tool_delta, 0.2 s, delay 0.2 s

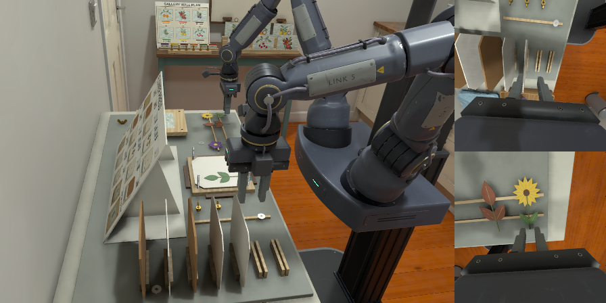R 39 610 1279, 1 100 0, -18 0 98, 18. L 78 446 553, 0 100 -1, 98 0 18, 30. Base. Camera 656, 4 53 85, 100 -7 0

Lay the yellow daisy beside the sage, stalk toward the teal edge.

R500500515500500500500 L500500500500500500501 B500500500
